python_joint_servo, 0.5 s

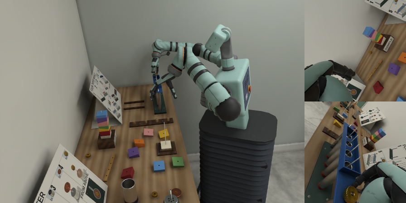R joints 90 58 -62 66 152 -97 -31, 586 -199 1051, 1 0 -100, 4 100 0, 20, tips 13 16 104, 13 63 106, 6 36 62. L joints 100 137 -42 133 152 -126 86, 248 420 1222, -9 20 -98, -93 -37 1, 81, tips 13 10 103, 18 -89 104, 3 -90 105. Torso joints 223. Base. Camera -176 1335 1748, 41 -78 -47, -90 -42 -9
right.servo_j([1.564, 1.017, -1.086, 1.158, 2.645, -1.688, -0.541])
right.gripper.move(0.020)
right.move_thumb(0.013, 0.016, 0.104)
right.move_index(0.013, 0.063, 0.106)
right.move_middle(0.006, 0.036, 0.062)
left.servo_j([1.750, 2.387, -0.730, 2.316, 2.653, -2.196, 1.494])
left.gripper.move(0.081)
left.move_thumb(0.013, 0.010, 0.103)
left.move_index(0.018, -0.089, 0.104)
left.move_middle(0.003, -0.090, 0.105)
torso.move(0.223)
base.move(0.000, 0.000, 0.000)

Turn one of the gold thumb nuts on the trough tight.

right.servo_j([1.554, 0.918, -1.000, 1.015, 2.726, -1.938, -0.616])
right.gripper.move(0.021)
left.servo_j([1.752, 2.388, -0.735, 2.318, 2.650, -2.193, 1.493])
